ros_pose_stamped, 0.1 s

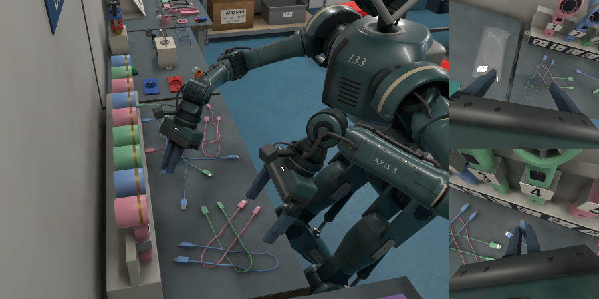R 578 -1 99, 44 27 -85, 53 -85 0, 11. L 432 348 220, 52 -1 -85, 0 -100 1, 110. Base. Camera 627 926 791, -17 -80 -57, -98 22 -1
right_pose: {position: {x: 0.5785, y: -0.0007, z: 0.0992}, orientation: {x: -0.925, y: -0.265, z: -0.261, w: 0.073}}
right_gripper: {position: 0.0114}
left_pose: {position: {x: 0.4324, y: 0.3479, z: 0.2197}, orientation: {x: 0.963, y: 0.000, z: 0.270, w: 0.006}}
left_gripper: {position: 0.1100}
base: {forward: 0.0000, left: 0.0000, turn_left: 0.000}

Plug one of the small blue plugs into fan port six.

right_pose: {position: {x: 0.5670, y: -0.0516, z: 0.1069}, orientation: {x: -0.946, y: -0.186, z: -0.262, w: 0.052}}
right_gripper: {position: 0.0000}
left_pose: {position: {x: 0.4323, y: 0.3479, z: 0.2198}, orientation: {x: 0.963, y: 0.000, z: 0.270, w: 0.006}}
base: {forward: 0.0001, left: 0.0000, turn_left: 0.000}
